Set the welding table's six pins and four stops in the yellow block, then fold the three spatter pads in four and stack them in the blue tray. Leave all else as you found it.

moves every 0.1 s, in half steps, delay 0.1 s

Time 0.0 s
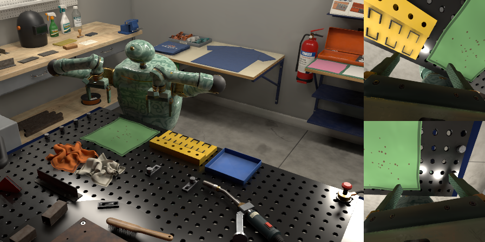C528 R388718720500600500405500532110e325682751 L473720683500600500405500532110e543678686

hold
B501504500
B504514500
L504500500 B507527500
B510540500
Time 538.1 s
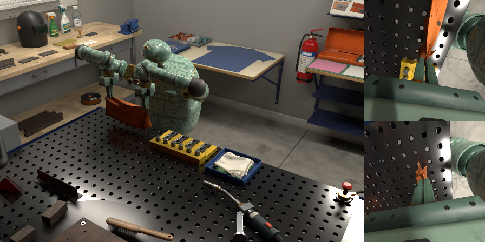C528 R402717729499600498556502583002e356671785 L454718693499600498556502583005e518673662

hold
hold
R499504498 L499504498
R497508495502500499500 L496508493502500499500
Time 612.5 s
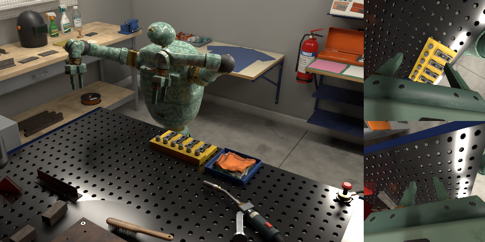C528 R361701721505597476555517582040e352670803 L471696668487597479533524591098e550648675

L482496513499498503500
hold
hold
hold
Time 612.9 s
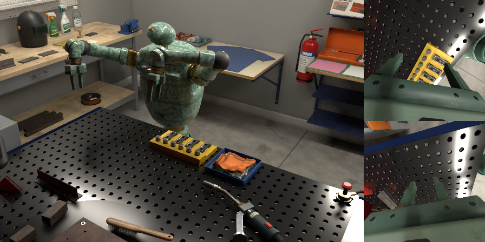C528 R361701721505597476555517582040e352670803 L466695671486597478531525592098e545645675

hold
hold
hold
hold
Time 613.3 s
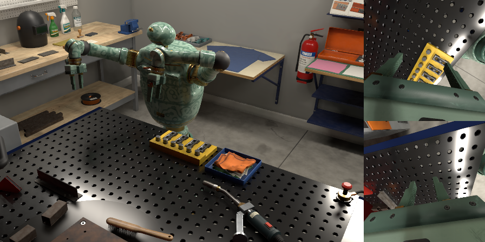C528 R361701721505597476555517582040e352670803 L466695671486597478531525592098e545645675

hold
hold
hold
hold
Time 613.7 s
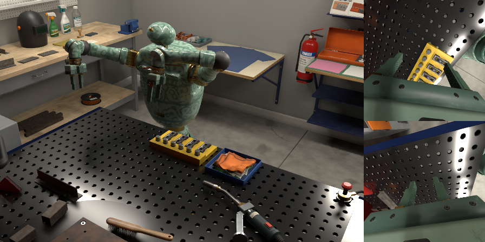C528 R361701721505597476555517582040e352670803 L466695671486597478531525592098e546645675

hold
hold
hold
hold
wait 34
done
